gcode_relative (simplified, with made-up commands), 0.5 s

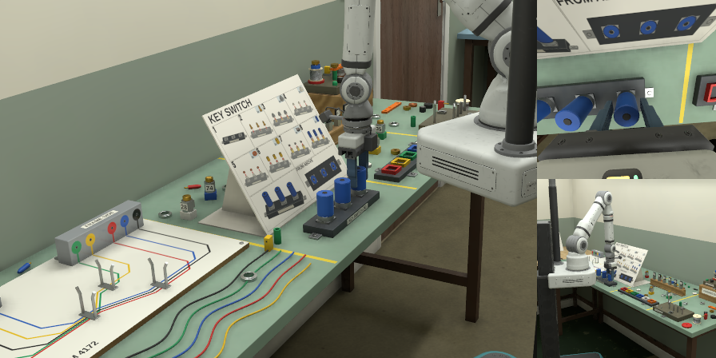R 310 235 61, 0 -1 -100, 42 -91 0, 48. Base. Camera -952 1277 683, 79 -50 -35, -55 -83 -6

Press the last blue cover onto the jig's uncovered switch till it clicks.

G91 G1 X0.1 Y0.6 Z76.3 A0.0 B0.0 C0.0 S80.1
